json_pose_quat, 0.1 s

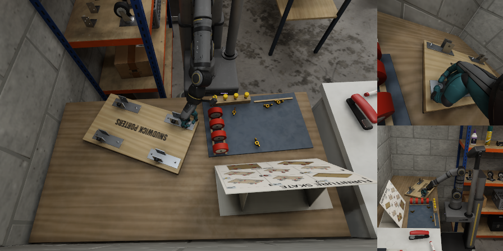R 423 -65 38, 22 15 -96, 56 -83 0, 4, tips 15 27 91, 15 50 92, 5 37 56. Base. Camera 842 -33 890, -44 -4 -90, 1 100 -5
{"arm": {"position": [0.423, -0.065, 0.038], "rotation": [0.040, -0.947, -0.293, -0.129], "gripper": 0.004, "thumb": [0.015, 0.027, 0.091], "index": [0.015, 0.050, 0.092], "middle": [0.005, 0.037, 0.056]}, "base": [0.000, 0.000, 0.000]}

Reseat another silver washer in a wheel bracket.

{"arm": {"position": [0.420, -0.065, 0.037], "gripper": 0.000, "thumb": [0.015, 0.030, 0.089], "index": [0.015, 0.046, 0.090]}}
